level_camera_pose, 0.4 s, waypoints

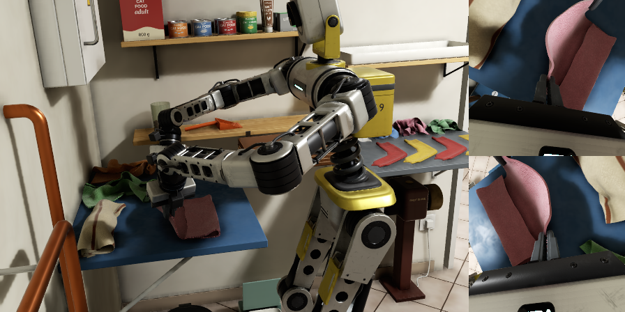R -223 518 1311, -5 86 -51, -99 4 16, 4. L -196 518 1118, -20 86 47, 89 -4 45, 4. Base. Camera 588, -2 31 95, 100 5 0
R444629578495586449401504516004 L451629530480586547589496545004 B500500500

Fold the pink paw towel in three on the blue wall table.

R450627579506582444401500490006 L457627530490582556598500519000
